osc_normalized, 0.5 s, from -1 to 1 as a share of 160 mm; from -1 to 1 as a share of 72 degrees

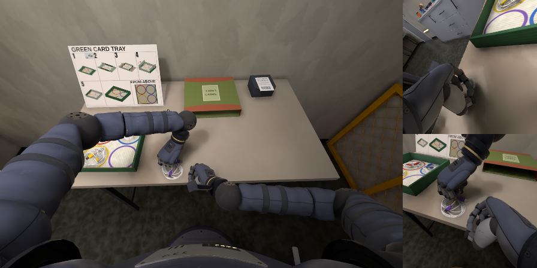R 352 46 832, -2 54 -84, 100 3 0, 0, tips 18 40 106, 20 51 108, 7 44 69, -10 41 61, -22 40 56. L 444 136 811, 0 0 -100, 72 -70 0, 0, tips 18 -40 107, 19 -53 108, 7 -44 65, -10 -42 58, -22 -41 52. Base. Head 0 54. Camera 123 0 1461, 58 0 -81, 0 -100 0

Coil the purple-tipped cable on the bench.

[0.006, 0.355, -0.196, 0.000, 0.000, 0.000, 1.00, -0.004, -0.006, 0.002, 0.000, 0.000, 0.000, 0.000, 0.000, 0.000, 0.000, 0.000, 0.000, 0.000, 0.000, 0.000, 0.000, 0.000, 0.000, 0.000, 0.000, 0.000, 1.00, 0.000, 0.000, 0.000, 0.000, 0.000, 0.000, 0.000, 0.000, 0.000, 0.000, 0.000, 0.000, 0.000, 0.000, 0.000, 0.000, 0.000, 0.000, 0.000, 0.000]
